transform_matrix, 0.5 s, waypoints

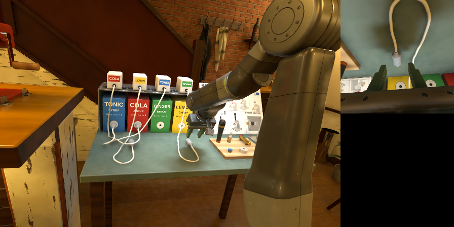R 561 -71 75, 49 -5 -87, 11 99 0, 44. Base. Camera -80 311 411, 88 -35 -32, -33 -94 11
matrix: -0.864 0.106 0.492 0.561 0.093 0.994 -0.050 -0.071 -0.495 0.003 -0.869 0.075; gripper: 0.044
base: 0.000 0.000 0.000

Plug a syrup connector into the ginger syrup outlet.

matrix: -0.862 0.097 0.498 0.596 0.084 0.995 -0.050 -0.075 -0.500 -0.001 -0.866 0.017
